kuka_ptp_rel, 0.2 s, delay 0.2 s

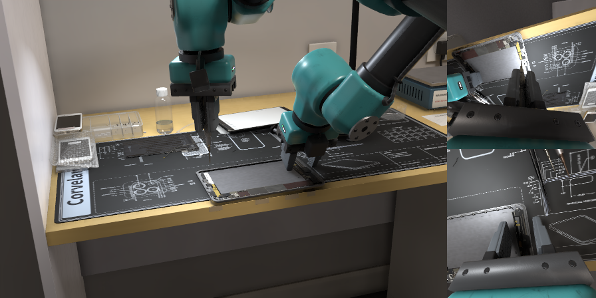R joints -7 64 89 -89 29 101, 809 -116 22, 46 -14 -88, -29 -96 0, 37. L joints -15 70 48 -19 69 160, 819 71 128, 0 -3 -100, 68 74 -2, 10. Camera 123 465 393, 80 -48 -37, -53 -85 -4

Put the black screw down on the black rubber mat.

R: PTP_REL {A1 -1.79, A2 -0.01, A3 -4.42, A4 10.65, A5 3.11, A6 -16.40}
L: PTP_REL {A1 1.42, A2 -3.96, A3 6.33, A4 6.18, A5 -3.58, A6 -18.63}
L: GRIP(0.0)
